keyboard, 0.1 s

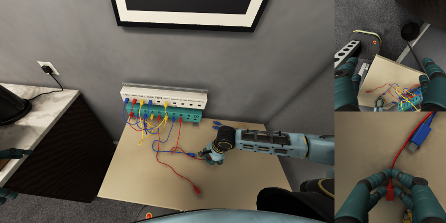R 220 648 223, -1 100 0, -29 0 96, 0, tips 19 -2 132, 19 7 132, -19 12 131, -19 -13 131. L -474 426 98, 25 96 9, -33 0 94, 112, tips 19 66 131, 19 -66 131, -19 -66 131, -19 66 131. Base. Camera 1446, 0 77 63, 100 0 0

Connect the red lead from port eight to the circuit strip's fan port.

R> a4 r17 s1 q1
